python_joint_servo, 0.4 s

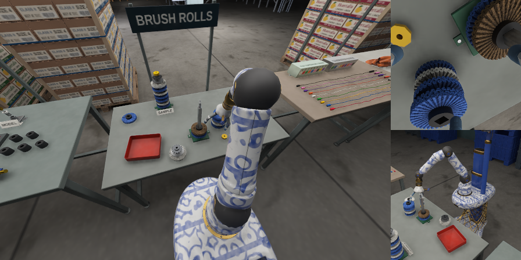R joints 23 24 -6 107 27 42 -77, 521 -163 136, 28 15 -95, 82 48 32, 132, tips 0 -74 146, 64 37 147, -64 37 147. Torso joints 423. Base. Head -17 50. Camera 14 129 723, 61 -19 -77, -29 -96 0
arm.servo_j([0.393, 0.420, -0.102, 1.859, 0.474, 0.736, -1.341])
arm.gripper.move(0.132)
arm.move_thumb(0.000, -0.074, 0.146)
arm.move_index(0.064, 0.037, 0.147)
arm.move_middle(-0.064, 0.037, 0.147)
torso.move(0.423)
base.move(0.000, 0.000, 0.000)
head.move(-0.293, 0.874)

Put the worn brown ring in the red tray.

arm.servo_j([0.283, 0.367, -0.050, 2.054, 0.494, 0.562, -1.254])
arm.move_index(0.065, 0.037, 0.147)
head.move(-0.291, 0.873)
